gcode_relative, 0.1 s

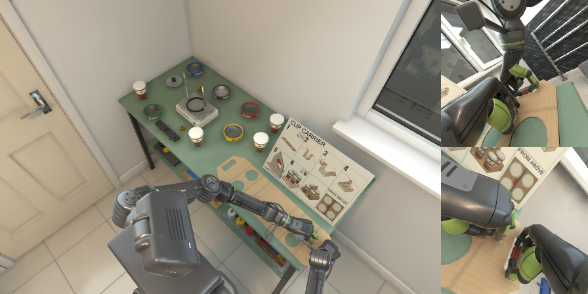R 517 -285 -6, -2 0 -100, 100 -6 -2, 16, tips 17 24 107, 17 67 108, 6 45 65, -10 41 58, -21 41 52. L 524 -228 10, 21 -54 -81, -30 76 -58, 0, tips 21 -44 80, 17 -49 125, 7 -44 75, -10 -40 66, -22 -38 60. Base. Camera -12 -273 1266, 40 43 -81, 71 -70 -3

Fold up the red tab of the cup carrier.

T1 G91 G1 X0.2 Y0.0 Z1.0 A0.1 B-0.4 C0.1 S1.4
